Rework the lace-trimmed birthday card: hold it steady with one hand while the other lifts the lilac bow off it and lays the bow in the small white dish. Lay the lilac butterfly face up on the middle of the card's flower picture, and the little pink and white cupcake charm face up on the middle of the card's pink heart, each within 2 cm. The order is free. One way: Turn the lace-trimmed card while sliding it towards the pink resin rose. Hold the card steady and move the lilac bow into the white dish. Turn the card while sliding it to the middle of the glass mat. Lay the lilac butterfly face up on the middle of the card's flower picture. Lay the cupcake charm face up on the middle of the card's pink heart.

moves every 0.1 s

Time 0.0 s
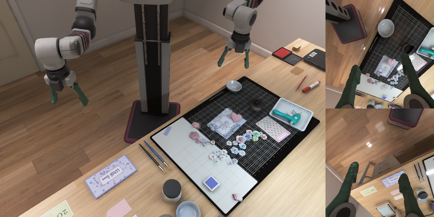C547 R420647397500600500600500491100e428607455 L580650457500600500600500490100e607589513

hold
hold
R499500500500500501500
R497501500499499502500
R495502499499498504500
R493502499499498506500
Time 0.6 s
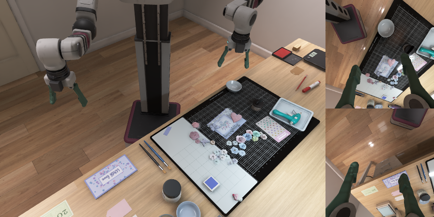C547 R419647396495600499600505493100e429608456 L580650457500600500600500490100e607589513

R491501499499497507500
R489502499499496508500
R488502498499495510500
R486500499499495512500
R484499499498494514500
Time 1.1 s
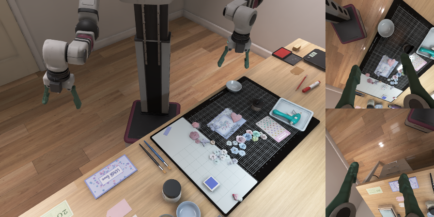C547 R413648396479598496598521500100e431609456 L580650457500600500600500491100e607589513

R484497499499492516500
R483495498500491518500
R483493498501490519500
R484490498503488521500
R485485497504487523500
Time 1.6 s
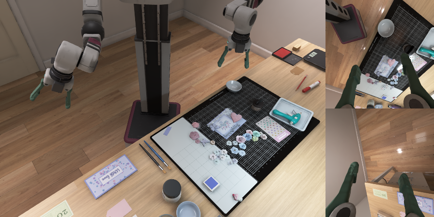C547 R403644394445583489580556520100e435612458 L580650457500600500600500490100e607589513

R488482497505486524500
R490479497506485526500
R492477496508484528500
R496475495511483530500
R500474494514482532500
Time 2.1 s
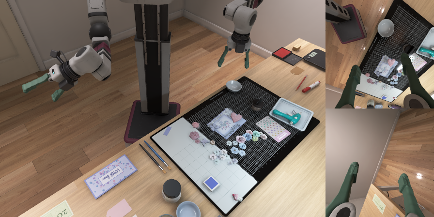C547 R399631392415547477531580550100e441615462 L580650457500600500600500491100e607589513

R505474493516482533500
R511475493519482535500
R519477491522481537500
R525483487526478540500
R528493485533476544500
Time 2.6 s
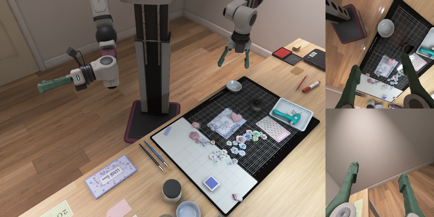C547 R409619386413498451456545577100e445622470 L580650457500600500600500491100e607589513

R527505485538476546500
R523516486537476543500
R519522487532475535500
R518521488525474526500
R520517490519473519500
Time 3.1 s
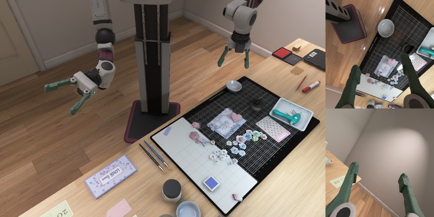C547 R422628379452490413422460547100e439632484 L580650457500600500600500490100e607589513

R523514494515473515500
R526511499513472513500
R532510502511471512500
R541510503509470511500
R550512500510468508500
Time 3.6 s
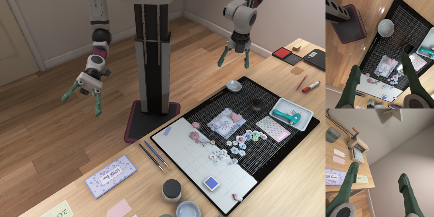C547 R441635379505506400424435493100e433636493 L580650457500600500600500490100e607589513

R560512495511466504500
R567512493513466500500
R569511497515466499500
R566509504516467498500
R560505511516469498500
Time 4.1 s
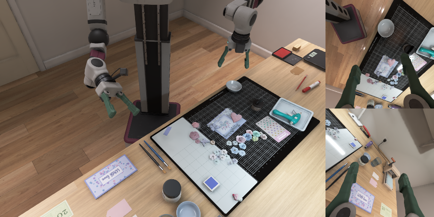C547 R477642378561529427449444435100e433630479 L580650457500600500600500491100e607589513

R553502518516470499500
R545499524516472500500
R538496527516474501500
R531494528516475501500
R524492529515477501500
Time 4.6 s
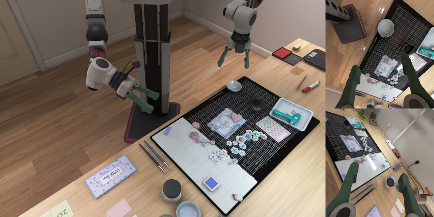C547 R498642391585545471487465407100e437618465 L580650457500600500600500490100e607589513

R517490529514479501500
R513488528513481502500
R509488526511483502500
R505488524510485502500
R503489521510487502500
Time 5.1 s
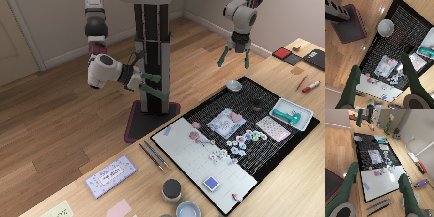C547 R504636407585550514523488403100e440608457 L580650457500600500600500490100e607589513

R502490519508489502500
R500491516506491502500
R499493512505493502500
R500494509504495501500
R500496506503496500500
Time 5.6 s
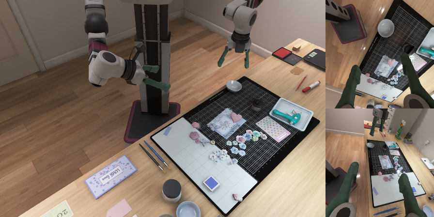C547 R505632414580551531536499407100e441604454 L580650457500600500600500491100e607589513

hold
hold
hold
hold
L499500497498502500500
L498500493496505501500
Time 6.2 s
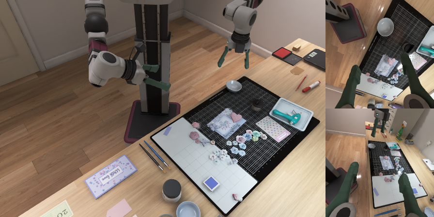C547 R504632414580550532538500407100e442602453 L580650456500600498599500488100e607590513

L497499489494507501500
L496498485491510501500
L494498481489512501500
L494496478487514500500
L493494475484517499500
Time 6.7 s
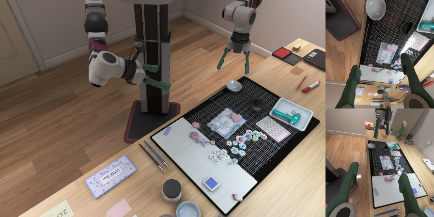C547 R504632414580550532538500407100e442602453 L577649446496598479594496466100e605593514

L492491473482519497500
L492488471480521495500
L492484469477523493500
L491479468475525490500
L490475469474525487500
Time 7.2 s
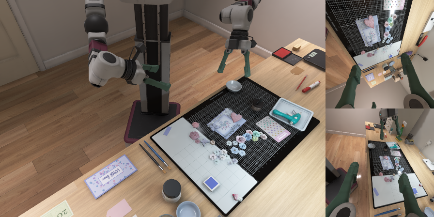C547 R505632414580550532538500407100e442602453 L573640429491582443569464437100e602600516

L490470470472525483500
L489465473470525479500
L488460476468525475500
L487456481467523471500
L486453486466521467500
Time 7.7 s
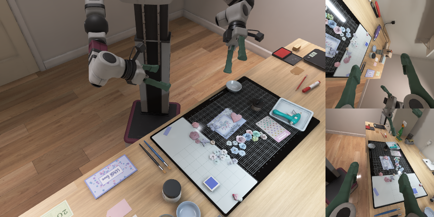C547 R505632414580550532538500407100e442602453 L566618415486543411508411456100e597609519

L485446490462518463500
L482436491459514467500
L477434491461512481500
L471442493467515493500
R500500500 L462457499475521496500
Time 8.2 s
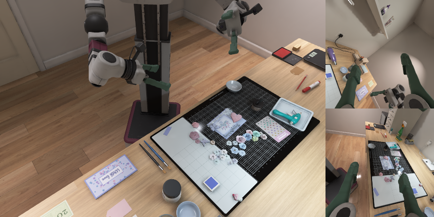C547 R504632414580550532538500407100e442602453 L553586411467486407466409525100e592616516

Re500500500 L454475505482525493500e501501478
L450492509489527489500
L449512512494527482500
L450521515493526474500
L454527516491524468500
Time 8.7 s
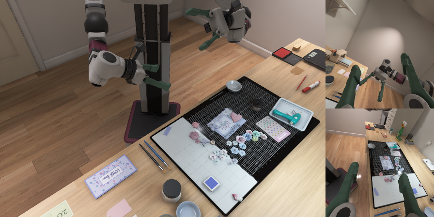C547 R505632414580550532538500407100e442603453 L526588418423490437459431560100e591617504

L463535515490522464500
L474542512492520464500
L485547508495518464500
L496549503497516464500
L507547499500513465500
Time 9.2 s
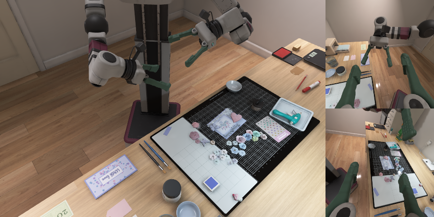C547 R505632414580550532538500407100e442603453 L516613422416541464451472583100e588616490

L515543497502509467500
L521539496503507468500
L525533495504505471500
L528526495506503473500
L529520496506502475500
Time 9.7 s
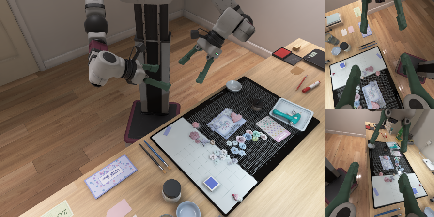C547 R505632414580550532538500407100e442603453 L530631419448582477450493587100e586613478

L528515497506501478500
L526511498507499481500
L524507499506499484500
L521504499505499486500
L517502500505498488500
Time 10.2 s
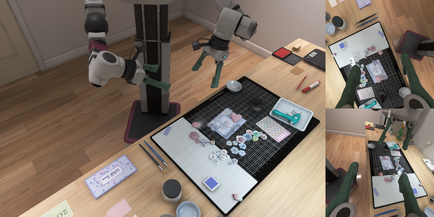C547 R505632414580550532538500407100e442603453 L543636418477596486448500586100e583611471

L513501500504498491500
L510501501503498494500
L506500501502499496500
hold
hold
hold
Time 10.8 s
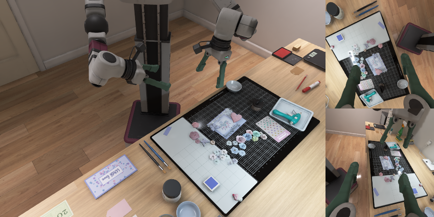C547 R505632414580550532538500407100e442603453 L547636418486598490447501585100e582610469

R500501500 L500501500
R500505500e500504499 L500505500e500505500
R500510500e500510499 L500510500e500511500
R500515500e500515500 L500515500e500516500
R500519500e500518500 L500519500e500519500
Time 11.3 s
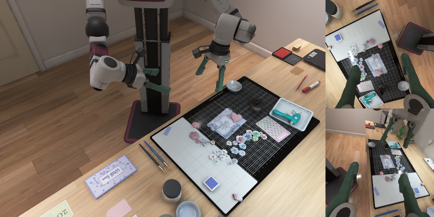C547 R505637414580550532538500407100e442606453 L547642418486598490447501585100e582614469

R500523500e500519500 L500523500e499522501
R500524500e500519499 L500524500e499522502
R500521500e500519499 L500521500e499521501
R500519500e500519500 L500519500e500520500
R500519500e500519500 L500519500e500520500
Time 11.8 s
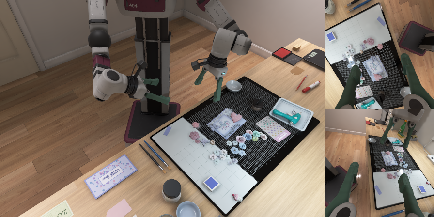C547 R505650414580550532538500407100e442617453 L547654418486598490447501585100e582626469

R499520500e500519500 L500520500e500520500
R500519500e500519500 L499519501e500520500
R500518500e500519500 L499517501e500519499
R500519501e500519500 L500519500e500519500
R500517501e500518500 L500517500e500518500
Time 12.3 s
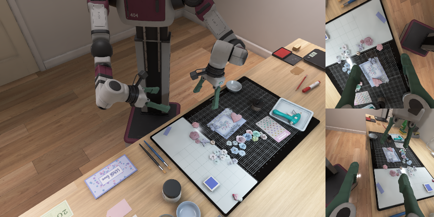C547 R504661414580550532538500407100e442628453 L547665418486598490447501585100e582637470

R500516500e500518500 L500516500e500517499
R500518500e500518499 L500518500e500519500
R499518500e500518499 L500519500e500519500
R500519500e500518500 L500519500e500519500
R500519500e500518500 L500518500e500519500
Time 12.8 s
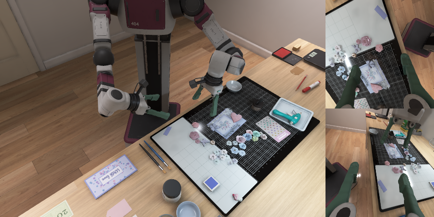C547 R505671414580550532538500407100e442638453 L547676418486598490447501585100e582647470

R500518500e500518500 L500518501e500519500
R500517500e500519500 L500517501e500519499
R500518500e500520500 L500518500e500520499
R500520500e500520500 L500519500e500520499
R500519500e500520500 L500519500e500520500
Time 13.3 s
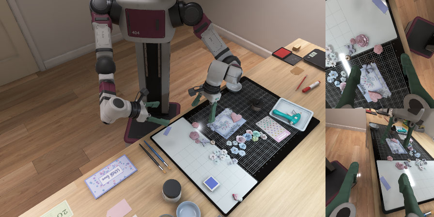C547 R505680414580550532538500407100e442649453 L547685418486598490447501585100e582658469

R500516501e500520500 L500516500e500518499
R499511501e500517500 L500511500e501514498
R499505500e500509500 L500506500e500508499
hold
hold
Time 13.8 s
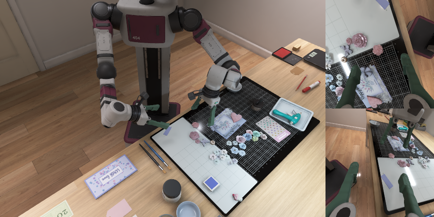C547 R504685414580550532538500407100e442656453 L547690418486598490447501585100e582663469

R500501501
hold
hold
R500500500500500500460 L500501500500500499460
R500500500500500500460 L500502501500500499460
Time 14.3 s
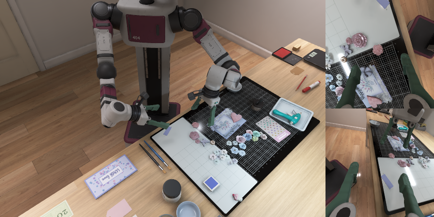C547 R504686414580550532538500407100e442656453 L547690418486599490447501585100e582664469

R500500500500500500460 L499503501500500500460
L499503500
L500503500
R500500500500500500460 L500504500501499499460
R500500500500500500460 L500504501501499499460
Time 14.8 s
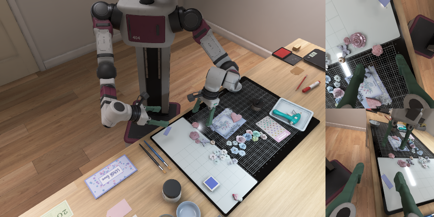C547 R504686414580550532538500407073e442656453 L547692418487599491446500584074e581665469

R500500500500500500460 L500504500500500499460
R500500501500500500460 L501505500500500499460
R500500501500500500460 L500506501501500499460
R500500500500500500460 L500506501501499499460
R500500500500500500460 L500507500501499499466
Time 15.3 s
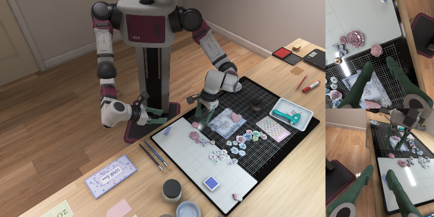C547 R504686414580550532538500407028e442656453 L547695419489599492445501584029e580666470

R500500500500500500467 L500508500
L500508501501500499500
L500507501501499499500
L499505500501499499500
L495503497
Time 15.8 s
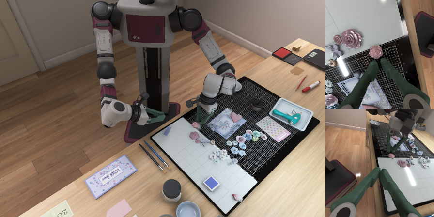C547 R505686414580550532538500407000e442656453 L547699419490599494444500583007e578669470

L491501494499500501500
L488500493
L487500492499500501500
L486500491
L487500491499500501500
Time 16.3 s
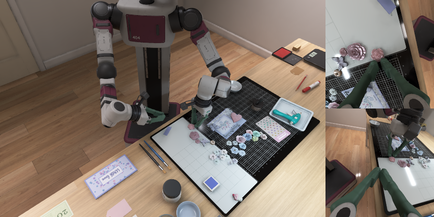C547 R505685414580550532538500407000e442656453 L540699414489599492445500583007e572670466

L488500492499500502500
L490501493
L493501496
hold
hold
hold
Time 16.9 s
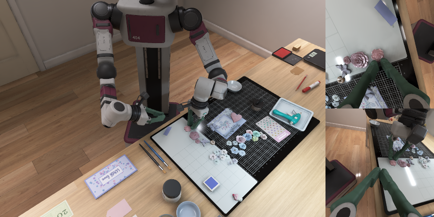C547 R504686414580550532538500407000e442656453 L536699412487599492445500583007e568671464

L500491500499500502500
L502481500498501503500
L508478501497506501500
L514482502497511499540
L519489503498514498540
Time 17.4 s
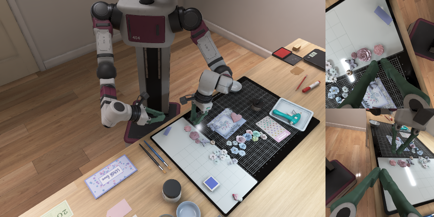C547 R504686414580550532538500407000e442656453 L540691412485598489452502588007e574666463

L521495503499515496540
L522499503500516495540
L521500504500516495540
L522500504500516495540
L522500504501516495540
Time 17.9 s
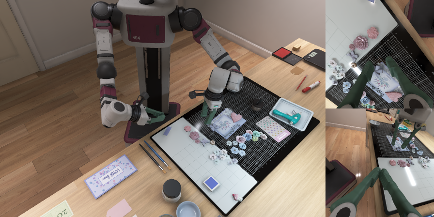C547 R505686414580550532538500407000e442656453 L552689414490599492481506598036e582661466

L522500504501517495540
L522500503501517496540
L521500503501516496540
L521500504502516496540
L522500504501516496540
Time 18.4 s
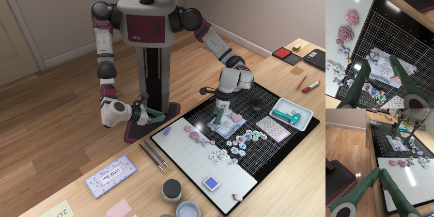C547 R505686414580550532538500407000e442656453 L564689416496600497514504599051e588657469

L522501504501516497537
L520502503501515498500
L516503502501513498500
L509502502500507498500
L503501501500502499500
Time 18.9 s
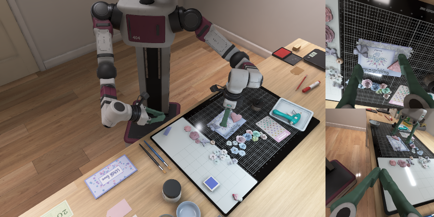C547 R505686414580550532538500407000e442656453 L573691418499600499538501593088e592654472

hold
hold
L499507500
L499515500
L499519500
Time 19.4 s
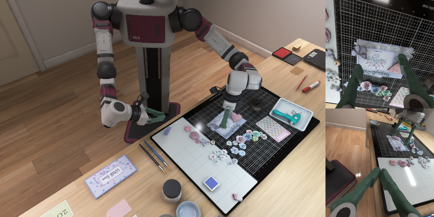C547 R504686414580550532538500407000e442656453 L573694418500600499538501593088e591656473

L499519500
L499515500
L500511500
hold
L500509500
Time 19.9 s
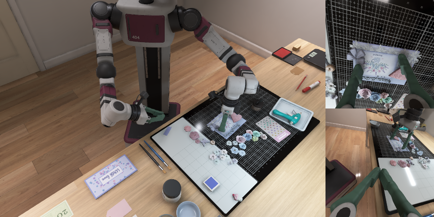C547 R504685415580550532538499407000e442656453 L573699418501600499538500592089e589659473

L498509500499497501500
L496509500499494501500
L494510500499491502500
L492510500499488502500
L491510500499487502497
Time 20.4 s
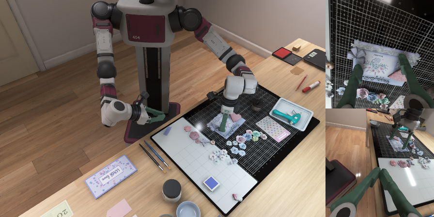C547 R505685415580550532538499407000e442656453 L572699418501600500528500596089e589659473

L491510499499487501496
L490510498499487501509
L490510498499487501500
L490510498498488501500
L490510498498488501500
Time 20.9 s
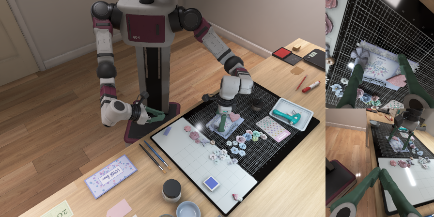C547 R504685415580550532538499407000e442656453 L568699418501600500509500600087e587661472

L491510499499487502500
L491510499499487502500
L492510499498487501500
L492510499498487501500
L491510499499487501500
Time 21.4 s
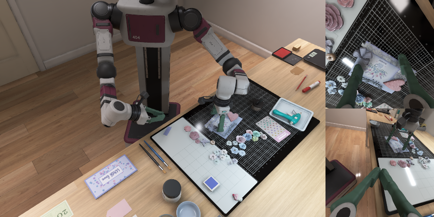C547 R504685415580550532537499407000e442656453 L565699418501600500486501599089e585662471

L492509499499487501500
L492509500500488502500
L491509500501488502500
L490508500500488502500
L490508500500488502500
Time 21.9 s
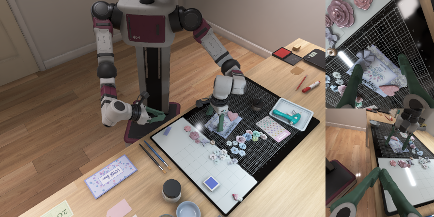C547 R505685415580551532538500407000e442656453 L562699418501600498465502594088e583664470

L491509500501489502500
L492508500501492501500
L493508499500495501500
L495508499
hold
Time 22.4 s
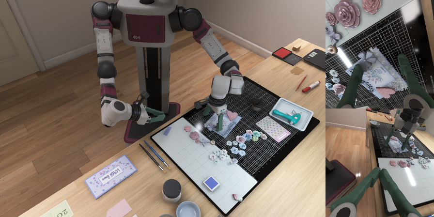C547 R505685415580551532538500407000e442656453 L560699418501600498455502589088e582665470

hold
L497499499500499502500
L497490498499498503500
L500482493498494503500
L502480490498490502504
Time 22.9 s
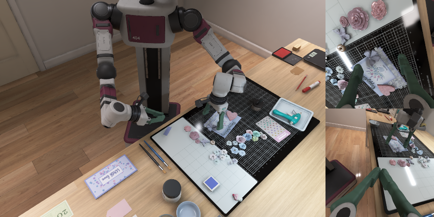C547 R504686414580550532537500407000e442656453 L559695416498600497452502587088e584662469

L504488486499487501500
L505497482501484501500
L504500481502484500500
L503500483502486499500
L501500491500492499500
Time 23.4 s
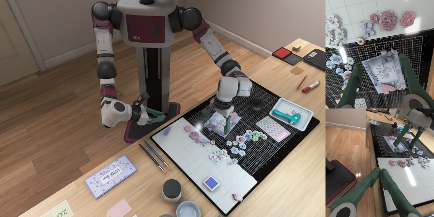C547 R505686414580550532538500407000e442656453 L561692408498600498429500571092e580658462

L500500498
L500500500500500500500
hold
hold
L499508500500500499500
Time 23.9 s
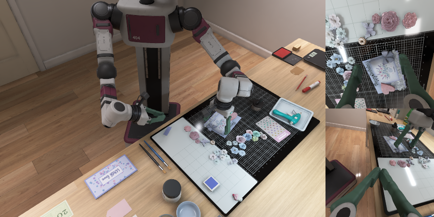C547 R505686414580550532538500407000e442656453 L561692407498600498428500569092e580658461

L499515500501500499500
L499517500502500499500
L499517500
L499514500500500499500
L500511501
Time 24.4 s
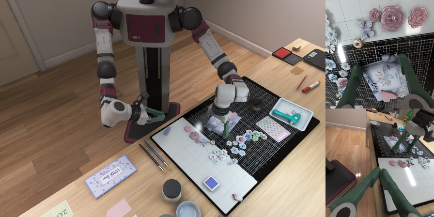C547 R504685415580550532538499407000e442656453 L561699407500600500428500569092e577661462

L500512501500497500500
L500512502501493500500
L500512502501488499500
L500512502500485499500
L500512502500484500500
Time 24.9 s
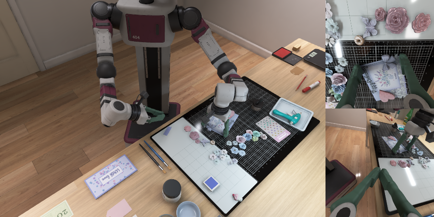C547 R504685415580550532538499407000e442656453 L561699408500600500419500559093e577662462

L500512502501484500500
L499512502501483500500
L499512502500483500500
L500512502500483500500
L500512502501483500500
